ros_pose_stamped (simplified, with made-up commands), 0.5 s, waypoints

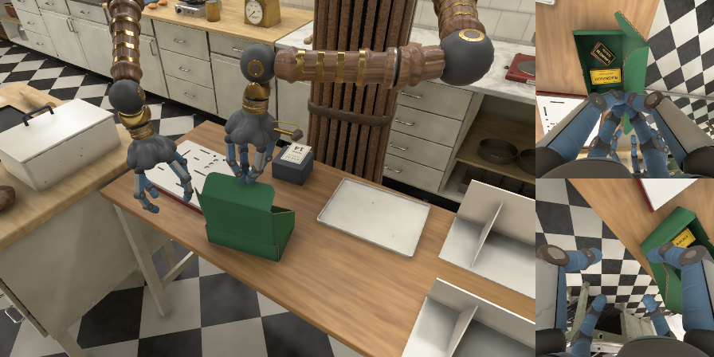R 779 -297 188, 9 26 -96, 3 96 27, 102, tips 0 -61 179, 61 0 179, 0 61 179, -61 0 179. L 709 -81 271, 17 -7 -98, 67 74 6, 1, tips 0 9 180, 9 0 180, -1 -11 180, -11 0 180. Base. Camera 1333 276 863, -69 -33 -65, -41 91 -3
right_pose: {position: {x: 0.7791, y: -0.2965, z: 0.1885}, orientation: {x: 0.019, y: 0.990, z: 0.134, w: 0.042}}
right_gripper: {position: 0.1018}
right_thumb: {thumb_x: 0.0000, thumb_y: -0.0607, thumb_z: 0.1791}
right_index: {index_x: 0.0610, index_y: -0.0002, index_z: 0.1788}
right_middle: {middle_x: -0.0002, middle_y: 0.0607, middle_z: 0.1786}
right_ring: {ring_x: -0.0609, ring_y: -0.0004, ring_z: 0.1789}
left_pose: {position: {x: 0.7091, y: -0.0810, z: 0.2714}, orientation: {x: 0.358, y: 0.929, z: -0.003, w: 0.095}}
left_gripper: {position: 0.0005}
left_thumb: {thumb_x: 0.0000, thumb_y: 0.0093, thumb_z: 0.1795}
left_index: {index_x: 0.0092, index_y: 0.0000, index_z: 0.1801}
left_middle: {middle_x: -0.0013, middle_y: -0.0108, middle_z: 0.1804}
left_ring: {ring_x: -0.0113, ring_y: -0.0005, ring_z: 0.1799}
base: {forward: 0.0000, left: 0.0000, turn_left: 0.000}

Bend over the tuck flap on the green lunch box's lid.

right_pose: {position: {x: 0.7784, y: -0.2965, z: 0.1888}, orientation: {x: 0.020, y: 0.990, z: 0.135, w: 0.046}}
right_gripper: {position: 0.1023}
right_thumb: {thumb_x: 0.0000, thumb_y: -0.0612, thumb_z: 0.1790}
right_index: {index_x: 0.0611, index_y: -0.0002, index_z: 0.1787}
right_middle: {middle_x: -0.0002, middle_y: 0.0608, middle_z: 0.1786}
right_ring: {ring_x: -0.0610, ring_y: -0.0004, ring_z: 0.1788}
left_pose: {position: {x: 0.7035, y: -0.0815, z: 0.2680}, orientation: {x: 0.358, y: 0.929, z: -0.003, w: 0.097}}
left_gripper: {position: 0.0000}
left_thumb: {thumb_x: 0.0000, thumb_y: 0.0022, thumb_z: 0.1758}
left_index: {index_x: -0.0028, index_y: -0.0005, index_z: 0.1735}
left_middle: {middle_x: 0.0001, middle_y: 0.0015, middle_z: 0.1738}
left_ring: {ring_x: -0.0004, ring_y: 0.0006, ring_z: 0.1731}
base: {forward: -0.0003, left: 0.0000, turn_left: 0.000}
